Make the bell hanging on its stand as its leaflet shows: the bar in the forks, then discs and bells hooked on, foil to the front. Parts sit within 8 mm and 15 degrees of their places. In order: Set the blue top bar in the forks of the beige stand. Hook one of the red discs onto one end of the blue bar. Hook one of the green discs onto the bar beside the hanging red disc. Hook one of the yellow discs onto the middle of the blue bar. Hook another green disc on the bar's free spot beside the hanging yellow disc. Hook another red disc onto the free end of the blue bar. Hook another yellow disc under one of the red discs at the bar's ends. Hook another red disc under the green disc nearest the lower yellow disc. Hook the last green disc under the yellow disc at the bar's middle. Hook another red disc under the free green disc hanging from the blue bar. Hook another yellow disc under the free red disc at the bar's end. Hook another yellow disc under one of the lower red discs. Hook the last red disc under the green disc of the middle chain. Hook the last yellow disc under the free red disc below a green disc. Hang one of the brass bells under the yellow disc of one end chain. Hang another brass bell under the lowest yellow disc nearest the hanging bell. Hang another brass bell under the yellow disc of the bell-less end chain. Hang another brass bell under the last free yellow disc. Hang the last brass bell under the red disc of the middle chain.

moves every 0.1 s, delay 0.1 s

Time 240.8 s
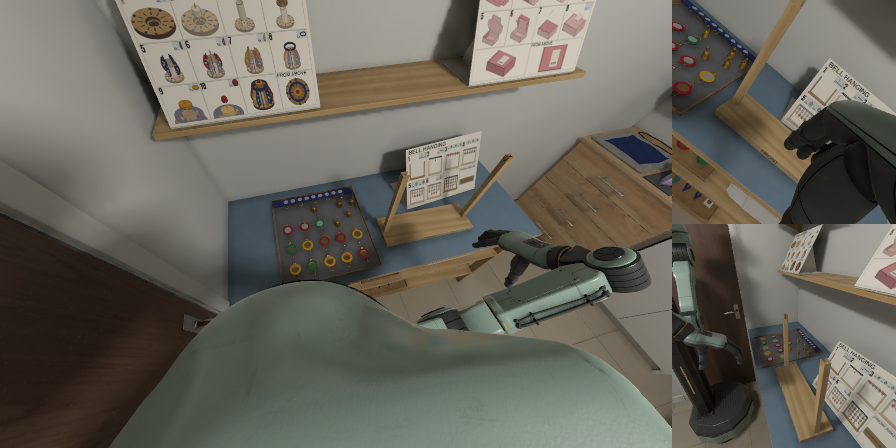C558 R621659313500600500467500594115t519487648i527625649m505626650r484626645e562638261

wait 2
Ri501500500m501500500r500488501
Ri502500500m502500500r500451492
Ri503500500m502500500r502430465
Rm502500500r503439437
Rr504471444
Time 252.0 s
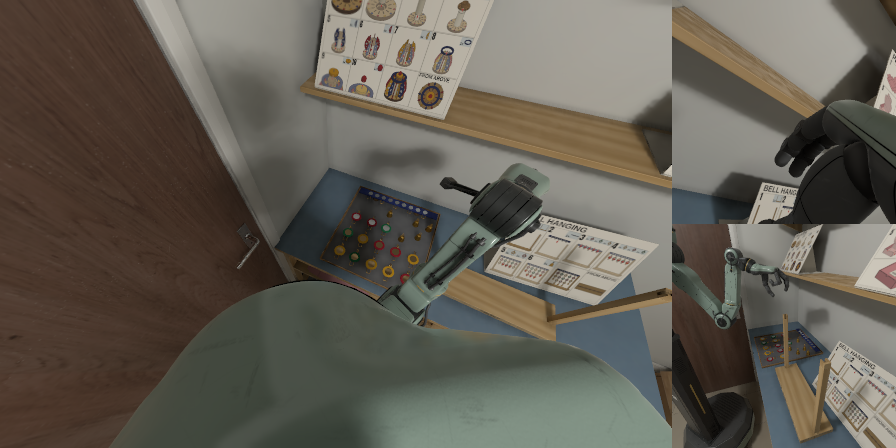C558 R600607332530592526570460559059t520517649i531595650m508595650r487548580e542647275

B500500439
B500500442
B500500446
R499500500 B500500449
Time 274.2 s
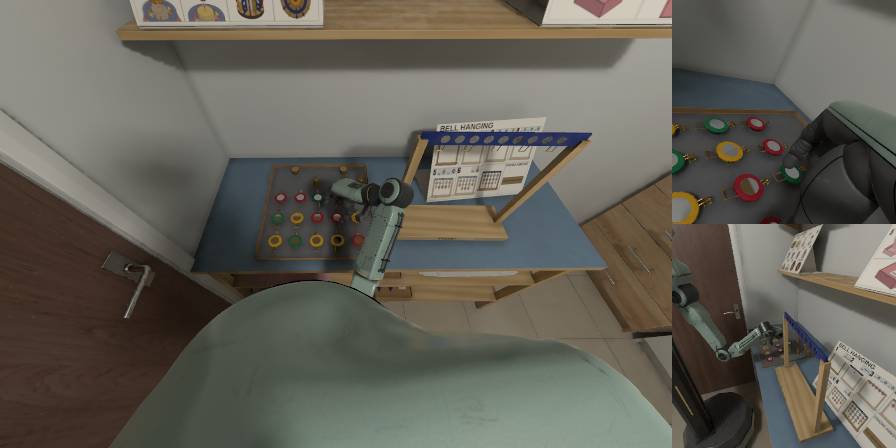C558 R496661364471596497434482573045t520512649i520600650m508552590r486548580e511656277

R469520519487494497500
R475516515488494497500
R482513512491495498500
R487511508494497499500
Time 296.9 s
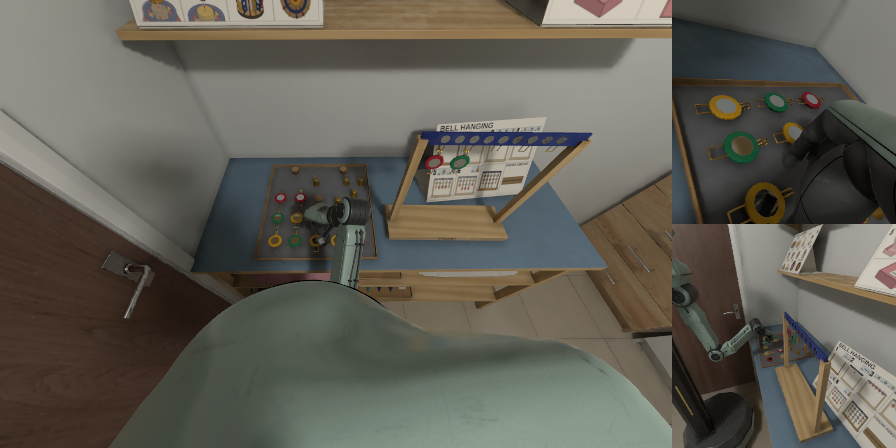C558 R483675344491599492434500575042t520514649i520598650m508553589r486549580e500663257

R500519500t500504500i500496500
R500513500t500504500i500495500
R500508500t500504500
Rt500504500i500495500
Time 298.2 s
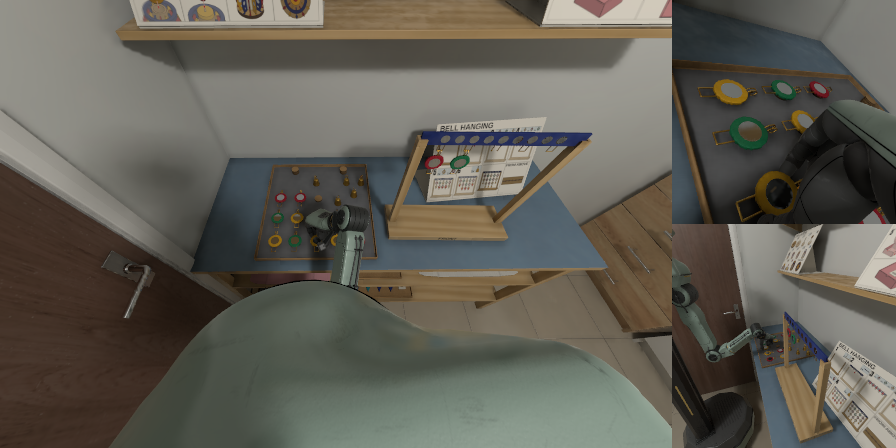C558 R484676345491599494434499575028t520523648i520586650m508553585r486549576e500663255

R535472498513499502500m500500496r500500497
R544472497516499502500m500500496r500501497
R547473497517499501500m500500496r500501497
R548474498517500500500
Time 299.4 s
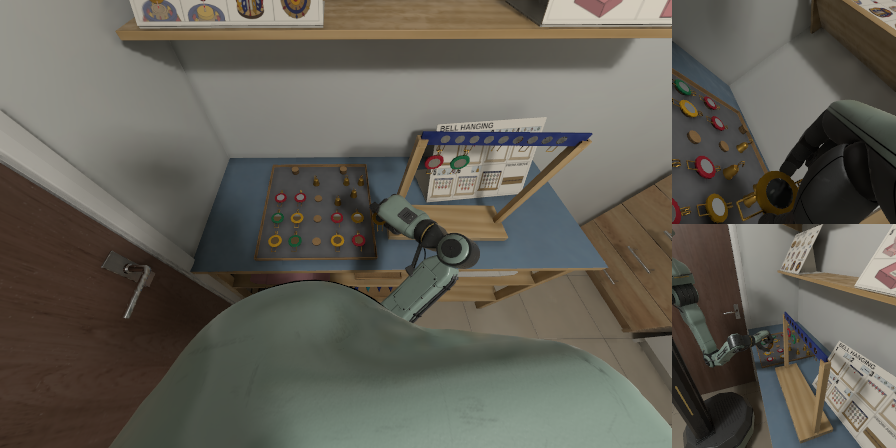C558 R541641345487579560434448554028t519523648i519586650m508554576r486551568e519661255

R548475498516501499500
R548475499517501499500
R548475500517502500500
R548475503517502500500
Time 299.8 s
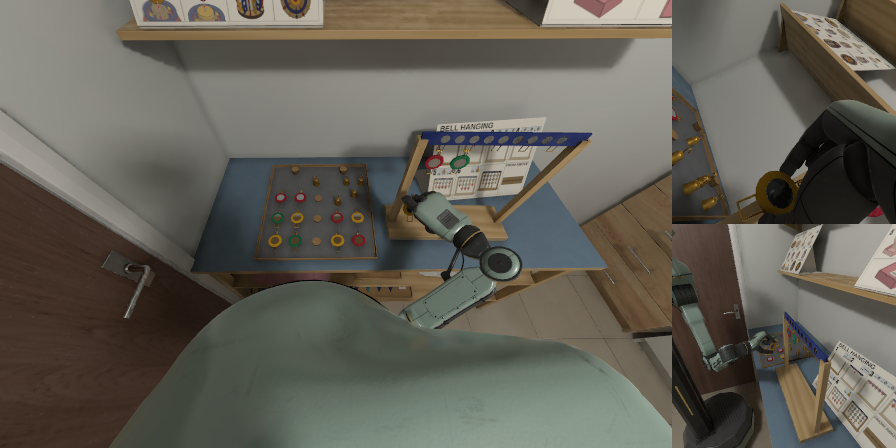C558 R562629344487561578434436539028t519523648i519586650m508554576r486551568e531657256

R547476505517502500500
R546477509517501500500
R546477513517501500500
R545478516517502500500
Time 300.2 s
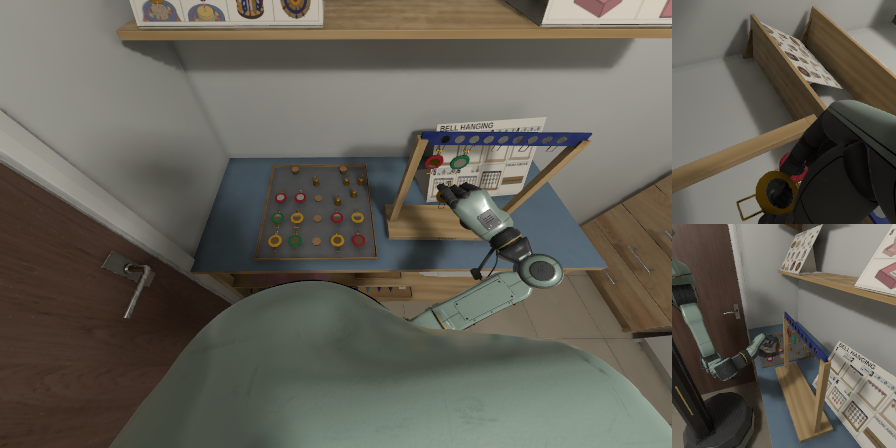C558 R583618348488538592435427521028t519523648i519586650m508554576r486551568e545650260

R542479517516502500500
R535481516514502500500
R528484515512502500500
R519489513509502500500
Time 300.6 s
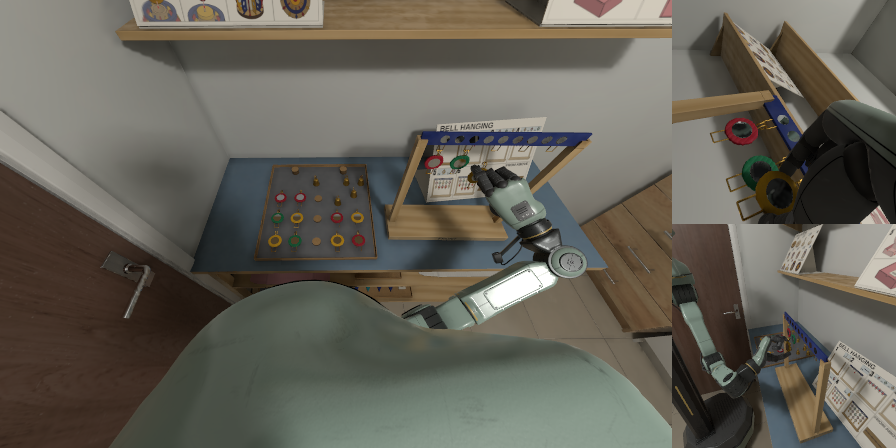C558 R601608355489516598435424505028t519523648i519586650m508554576r486551568e556642266

R512493511505502500500
R505497506
hold
R499500500
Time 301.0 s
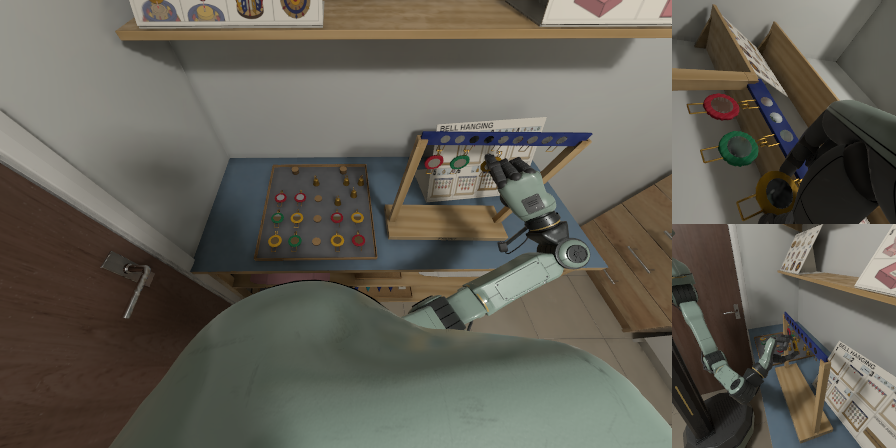C558 R605605359491509599435424501028t519523648i519586650m508554576r486551568e558639267

hold
hold
R500500504501501499500
R499499509501502498500
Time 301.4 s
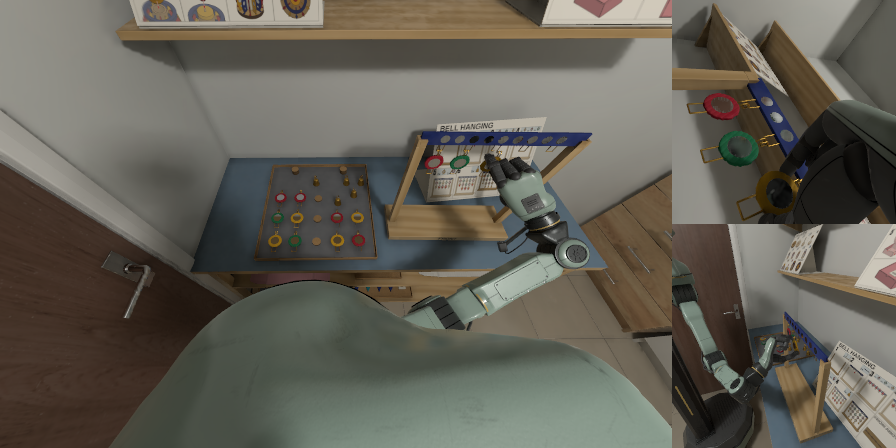C558 R605605359491509599435424501028t519523648i519586650m508554576r486551568e558639268

R499499510
R500500508
R500501505
R500502503
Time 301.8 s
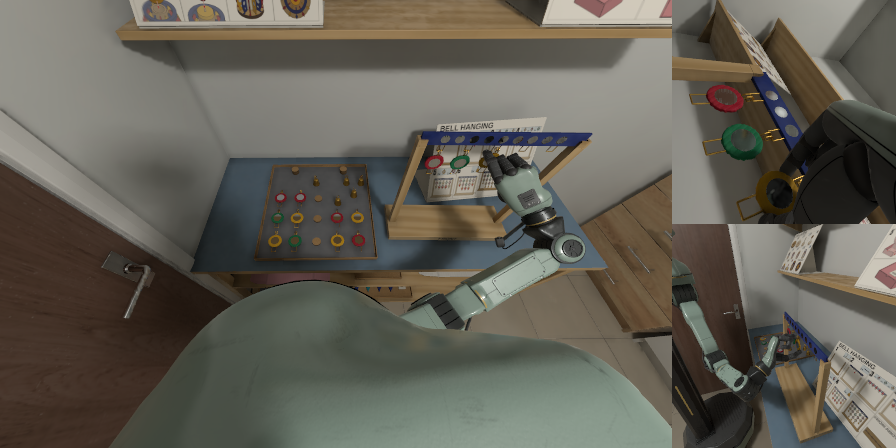C558 R605605363493508599434425502028t519523648i519586650m508554576r486551568e558638269

R500504502
R500505501
R499505500
R499505499
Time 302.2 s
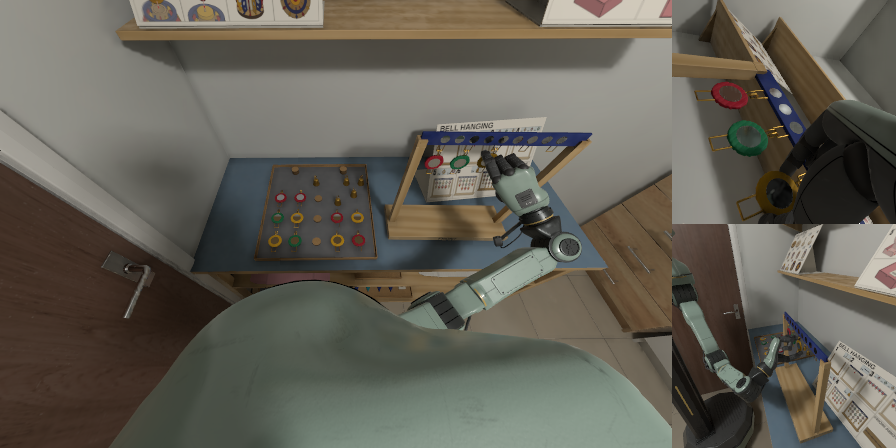C558 R605606364493508599434425502028t519523648i519586650m508554576r486551568e558639269

hold
R500501500
hold
R500500500
Rt500509499i501491499r500501500
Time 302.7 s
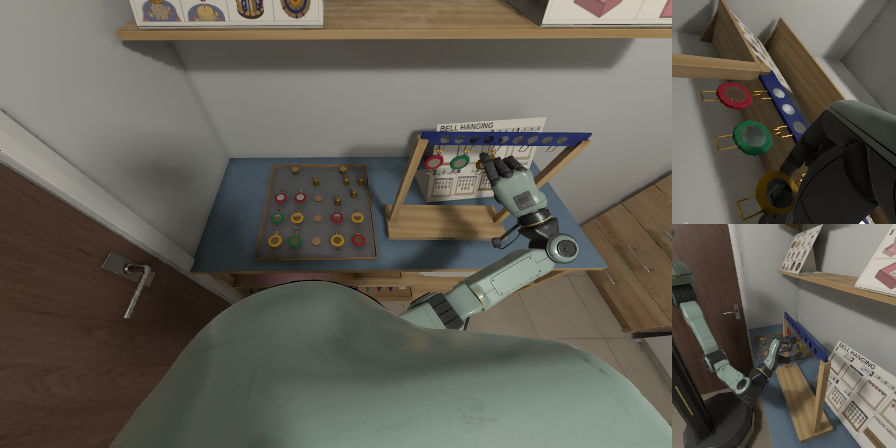C558 R605608364493508599434425502028t519523648i519586650m508554576r486551568e558639269

Rt500503500i500497500
Rt500499500i500501500r500499500
Rr500499500
R500500500501500500500t500499500
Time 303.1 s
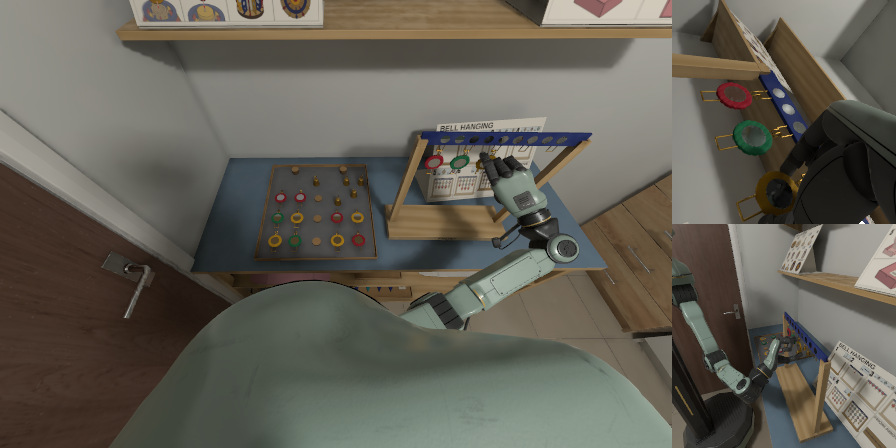C558 R605608364493508599434425502031t519521649i519588650m508554576r486551568e558639269

Ri500501500
Rt500497500i500503500
Rt500493500i500509500m500499504r500499503
Rt500491500i500511500m500499508r500499506
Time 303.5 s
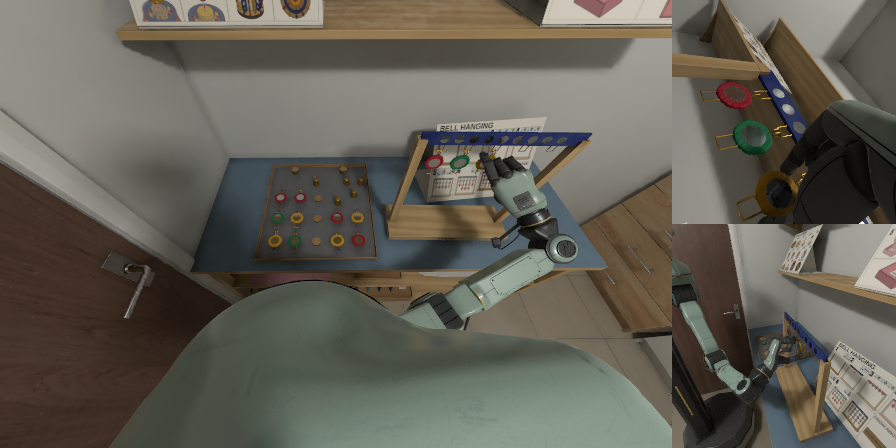C558 R605608364493508599434425501035t519518649i519591650m508554577r486550568e558639269

Rm500498509r500500508
Rt500497500m500500507r500499507
Rm500500505r500499506
Rm500500504
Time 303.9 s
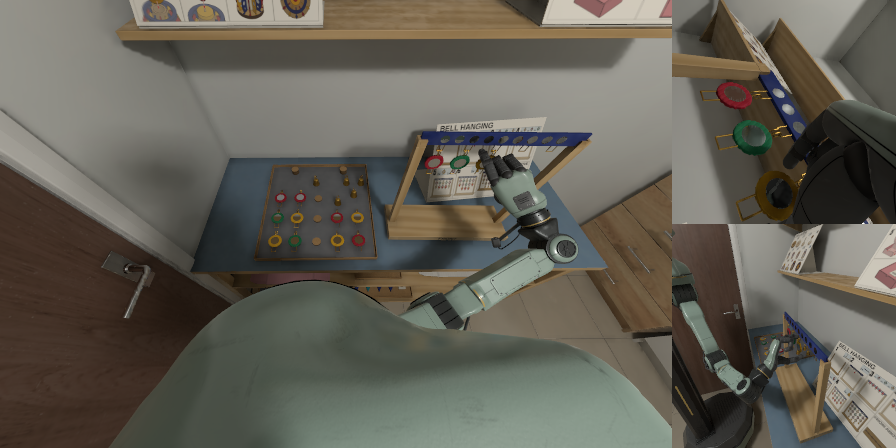C558 R605608364493508599434425501045t519512649i519600650m508552587r486549577e558639269

R500499499
R500500497r500500501
R499500491
R497501484499500500500
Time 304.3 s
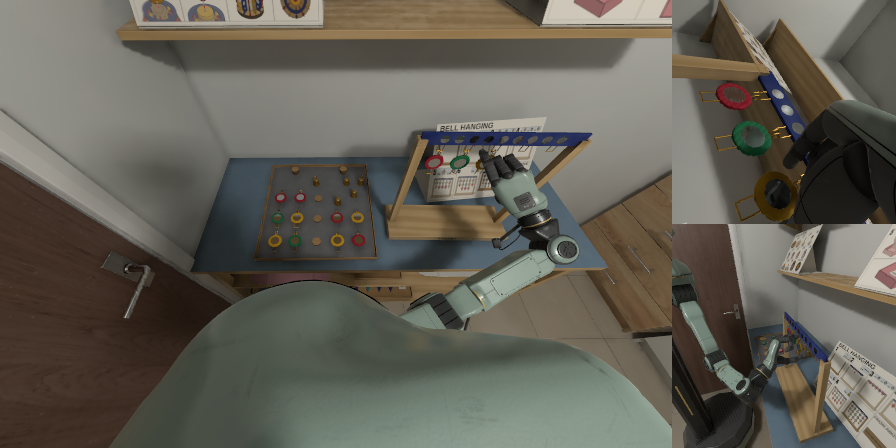C558 R605608362493508599434425501045t519512649i519600650m508552589r486548579e558639268

R485506481494498499500
R472511482490497499500
R462515484487496499500
R457517485486496498500
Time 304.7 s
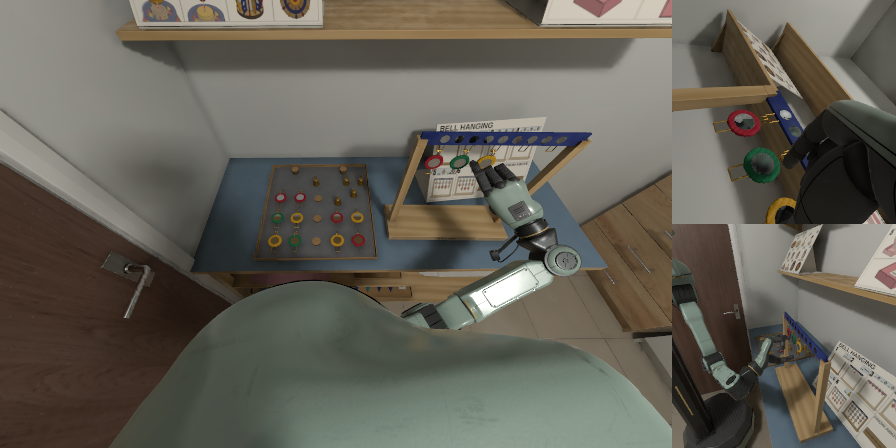C558 R594613354490522597433426509045t519512649i519600650m508552589r486548579e550646263

R455517487485497498500
R454517488485496498500
R453517490485496498500
R453517493485496498500
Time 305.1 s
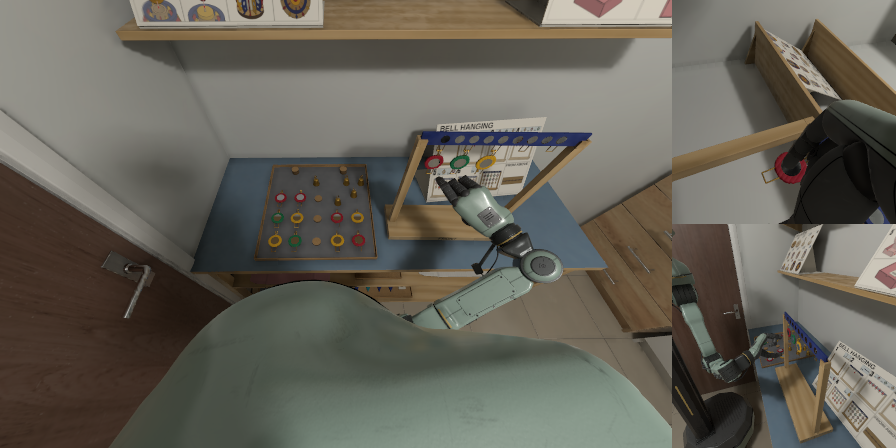C558 R574621348488543589430433523045t519512649i519600650m508552589r486548579e538654259

R453518496485496499500
R453519498485496499500
R453519500485496499500
R453518501486496499500
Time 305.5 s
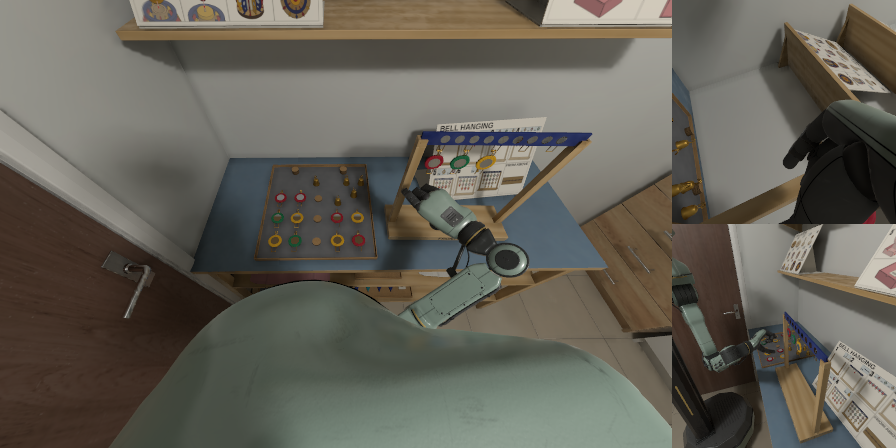C558 R553630346485563576427441534045t519512649i519600650m508552589r486548579e527658258

R453518502486497499500
R453519502485497499500
R452519502485497499500
R452519502486497499500
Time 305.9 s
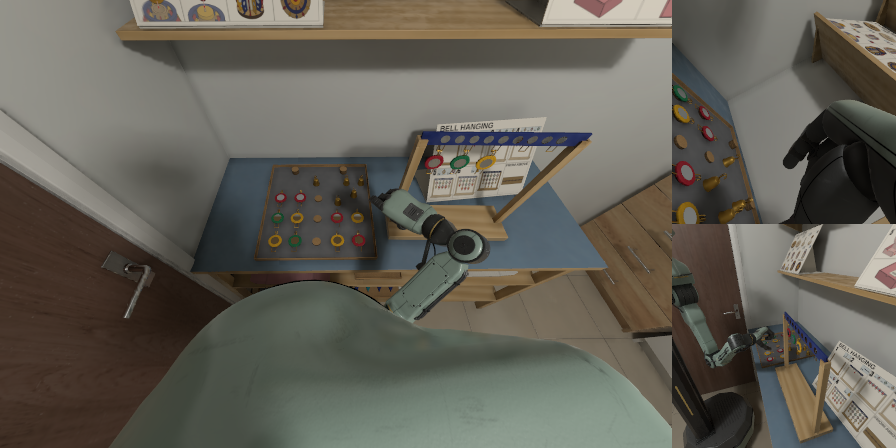C558 R532640346484579559424452544045t519512649i519600650m508552589r486548579e518661258

R452519502486497499500
R453519501486498498500
R452519501486498498500
R452518501486498498500
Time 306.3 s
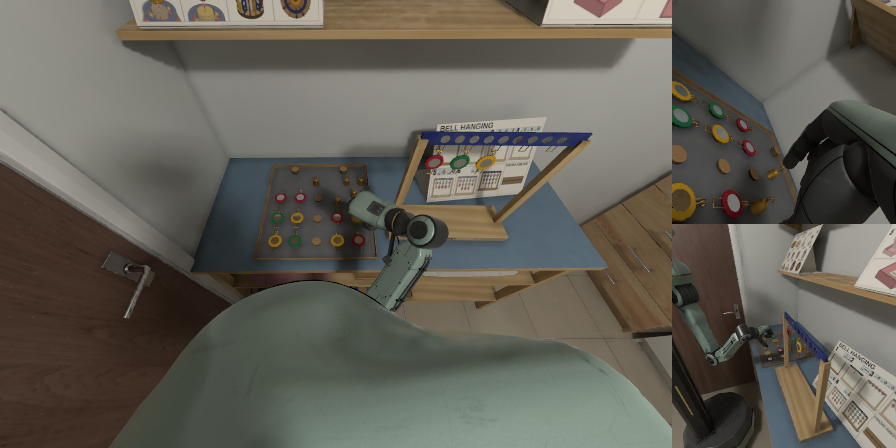C558 R511649346486590540422465551045t519512649i519600650m508552589r486548579e510662257

R452519500486498499500
R452519500487498499500
R452519501486498498500
R452520501486498498500
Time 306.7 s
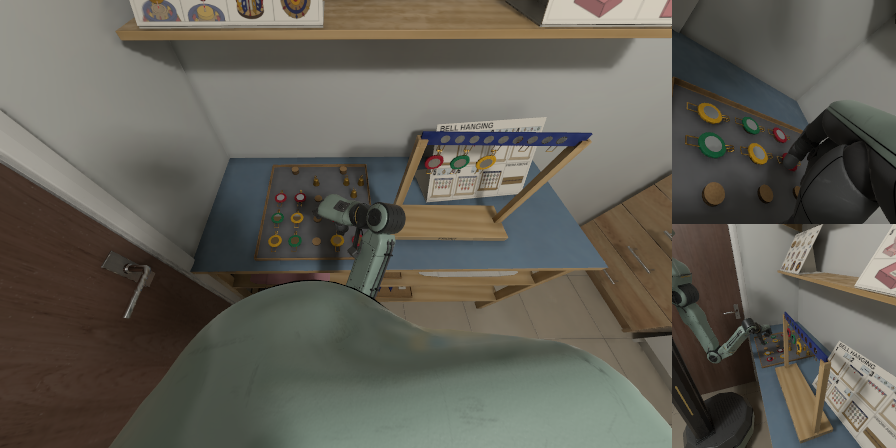C558 R490658345488597519419479556045t519512649i519600650m508552589r486548579e504663259

R453520502486498498500
R455518502486499498500
R460516501488499499500
R467515500491499499500
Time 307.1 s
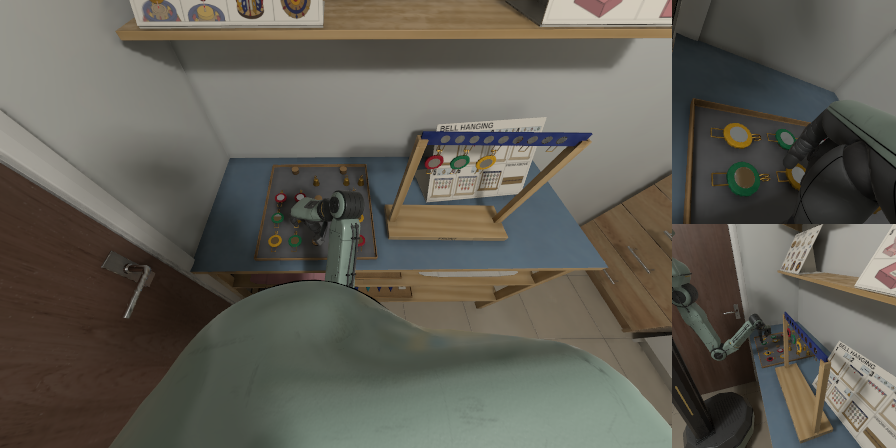C558 R471666344492600498418494557045t519512649i519600650m508552589r486548579e499662263

R476512500493500499500
R484509500495500499500
R492505500498500500500
hold
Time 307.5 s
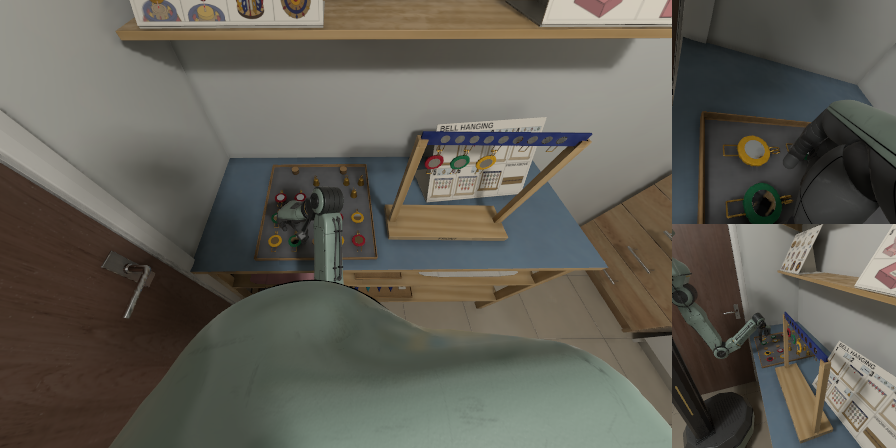C558 R463670344494599490418501557045t519512649i519600650m508552589r486548579e497661265

hold
hold
R501511501t500502500i500498500
R501521501t500506500i500495500
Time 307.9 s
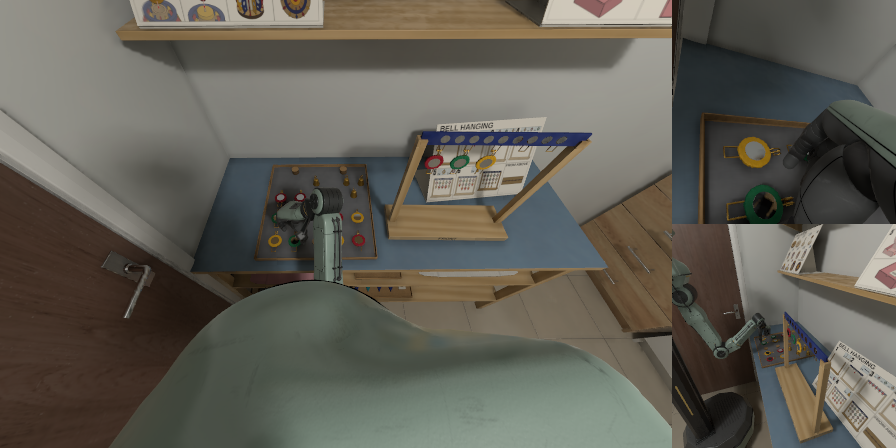C558 R463672344494599490418500557045t519512649i519599650m508552589r486548579e497662264

R500522500500500501500
R500519500t500505500i500495500
R500514500t500504500i500495500
R500508500t500504500i500495500
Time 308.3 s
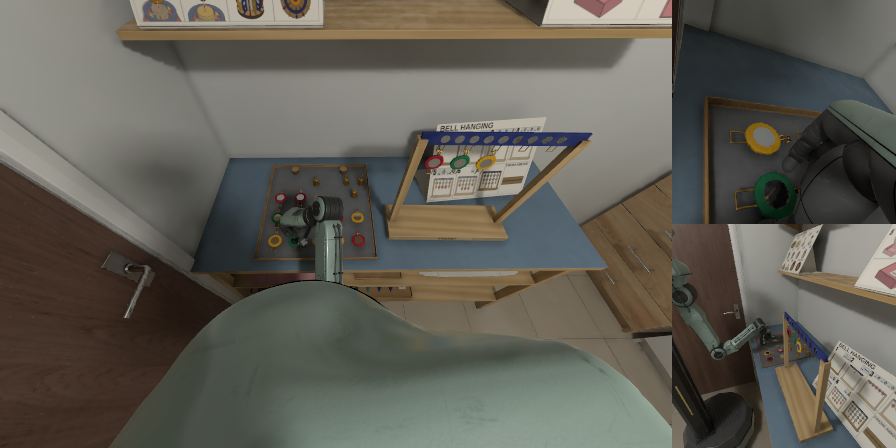C558 R463681344493599490418500557035t519519649i519593650m508552589r486548579e497662260

Rt500504500i500495500
Rt500504500i500495500
Rt500504500i500495500
Rt501500500i500499500
Rt501504499i501495499m500500499r500500499
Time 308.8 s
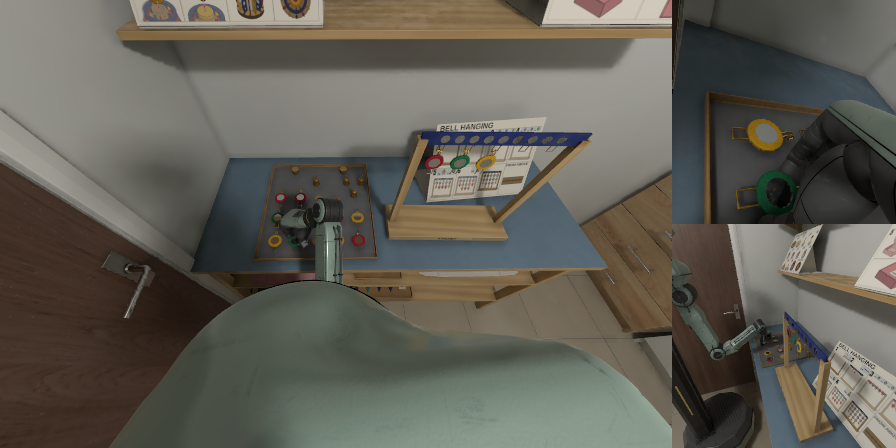C558 R463681344493599490418500557029t519522649i519588650m508552589r486548579e497663259

Rt501508499i501491499m500500496r500500496
R500498500t500511498i501489498
R501489500m500500496r500500496
R505479500502500500500t500513498i501488498m500500496r500500497
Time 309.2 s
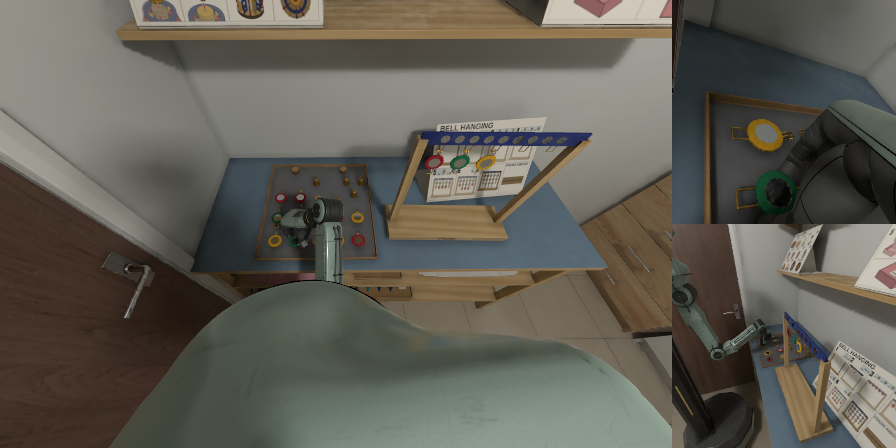C558 R463680344493599490418500557028t519523648i519587650m508552586r486549576e497662260

R520476500506499501500m500500496r500500497
R537478500510498501500m500500496r500501497
R546479499512498501500m500500496r500501497
R549479498513499502500
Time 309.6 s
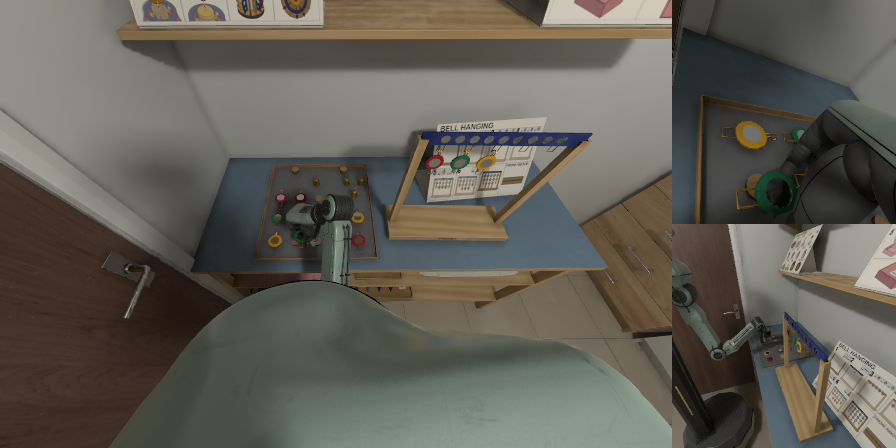C558 R475670345491600502417492555027t519523648i519587650m508552581r486549572e500663259

R550478497513499501500m500500497r500501497
R550478497513500500500
R549478497513500500500m500501498r500501498
R550479497512500500500r500501498
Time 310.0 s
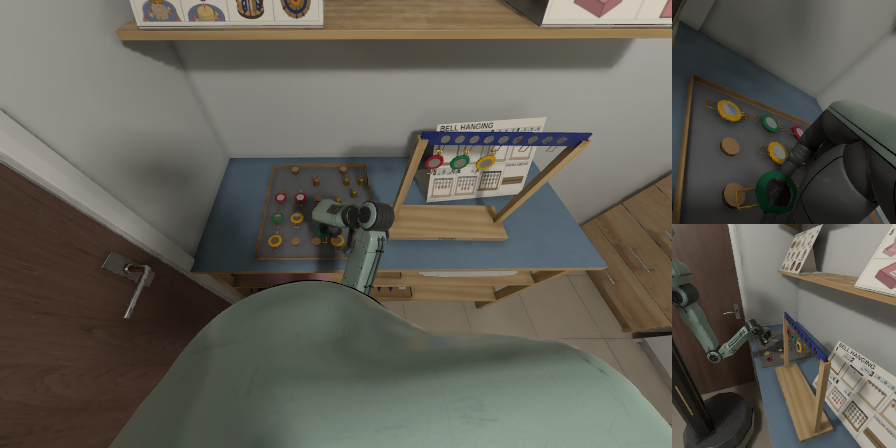C558 R496660344489597523417478552027t519523648i519586650m508552577r486550569e505663257

R550480498512500500500
R550480499512500500500
R550480499512500500500
R551481499513500499500
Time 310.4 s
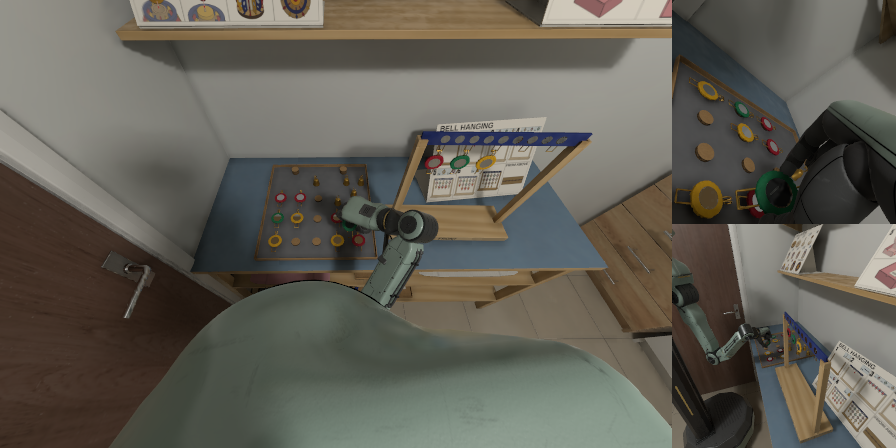C558 R518650344488590541417468546028t519523648i519586650m508553577r486551567e514661259

R551481498513500499500
R550481498513500500500
R550481499513500500500
R550481499513500499500
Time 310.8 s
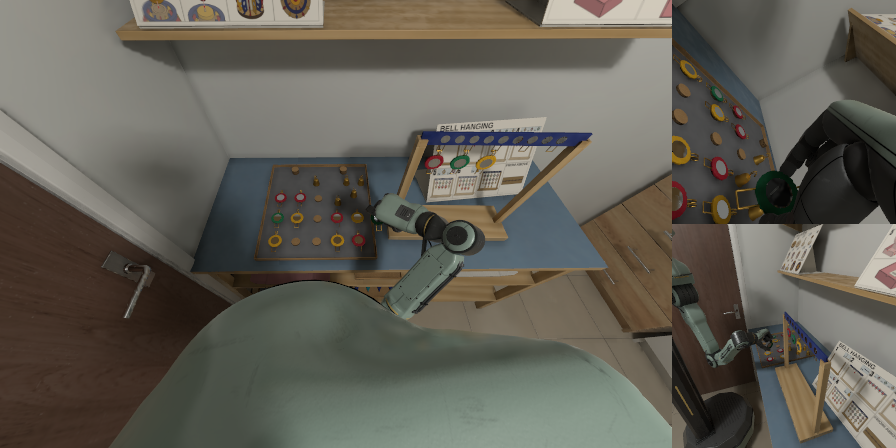C558 R543640344487578561417458537028t519523648i519586650m508553577r486551567e525658260

R550481498514501499500
R550480498514501500500
R550479499514501500500
R549480500513502500500
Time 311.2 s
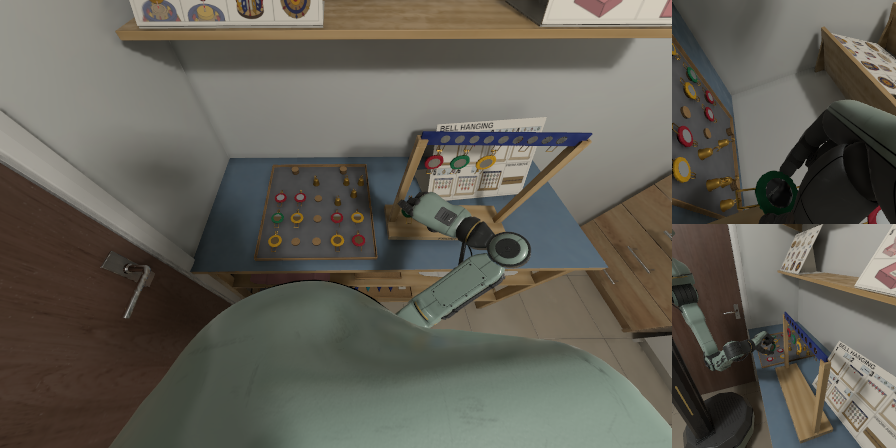C558 R565631344487564576417451527028t519523648i519586650m508553577r486551567e538654261

R549481502513502500500
R549480504514502500500
R548480506513502500500
R548481508513502500500
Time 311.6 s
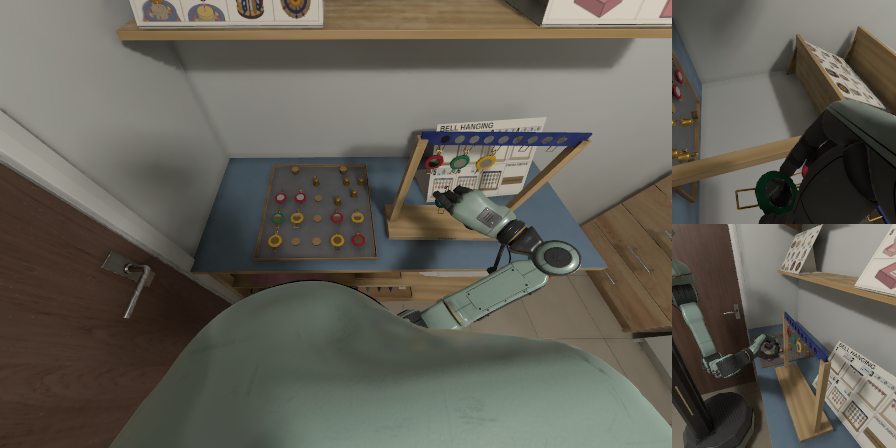C558 R587621346488547588418445518028t519523648i519586650m508553577r486551567e551646262

R548482511513501500500
R547482514513501500500
R544483514512502500500
R540484514511502500500
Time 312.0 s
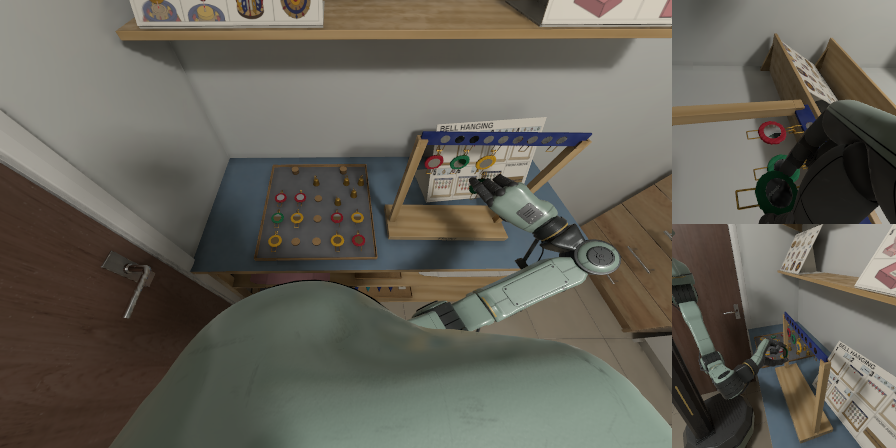C558 R605613351488530595419442509028t519523648i519586650m508553577r486551567e565634266

R535485513511502499500
R530487512510502499500
R523490511507503500500
R515493510505503500500
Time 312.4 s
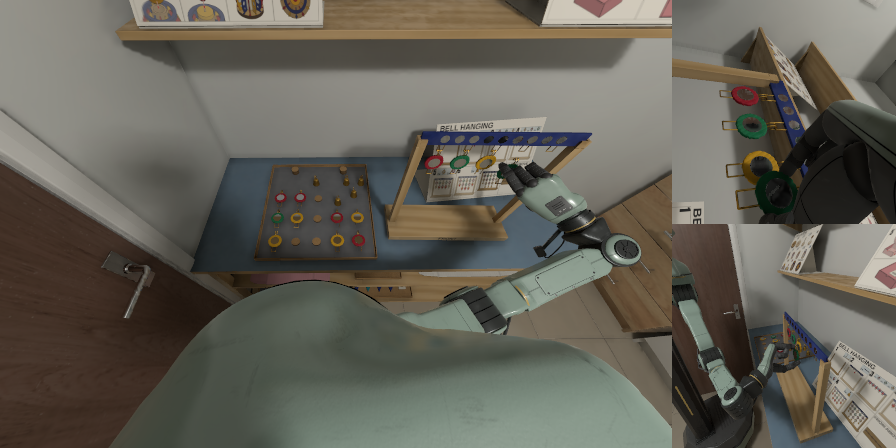C558 R620606357490514598419441500028t519523648i519586650m508553577r486551567e575621270

R507497507t502512499m500501499
hold
hold
hold
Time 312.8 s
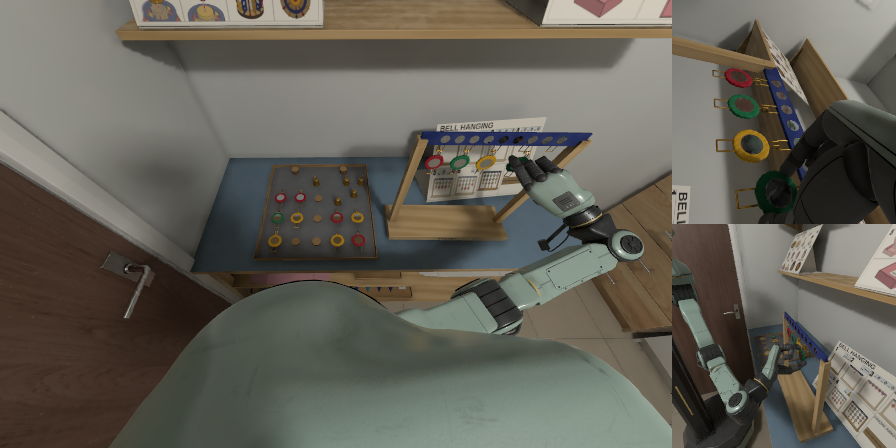C558 R623605359492511599419441500028t520523649i519587650m508554576r486551567e576619271

R501499504501502500500
R501499508502502499500
R500499509
R499500508501501500500
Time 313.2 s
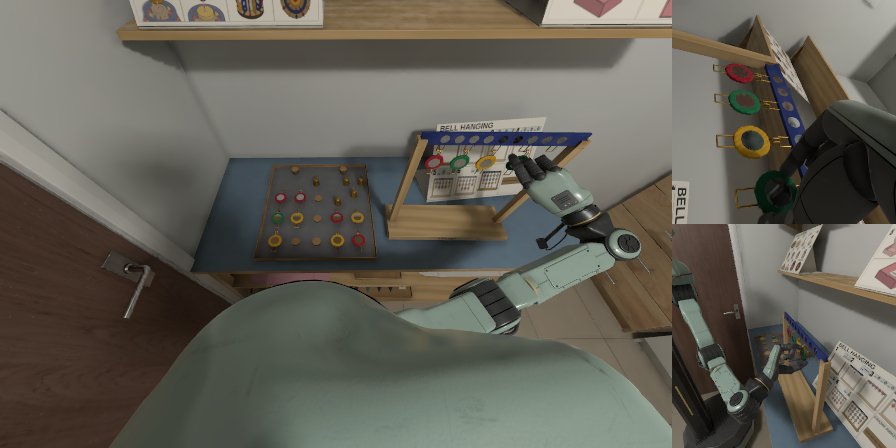C558 R624604362494510599418442501028t520523649i519587650m508554576r486551567e576618272

R499500506
R500501503
R500503501
R500506500
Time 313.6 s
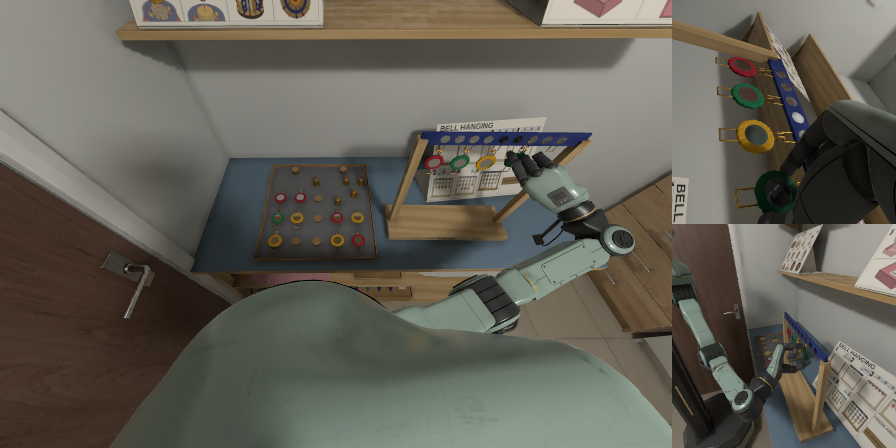C558 R624605363495509599419442501028t520523649i519587650m508554576r486551567e576618273

R500506500
R500505500
hold
hold
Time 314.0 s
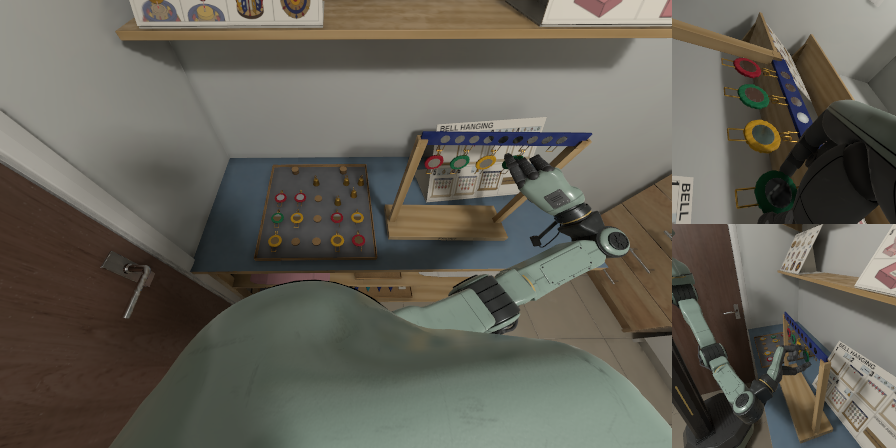C558 R624607363495509599419442501028t520523649i519587650m508554576r486551567e576618273

Rt500512498i502488498
hold
Rt500509499i501491499
Rt500503500i500497500
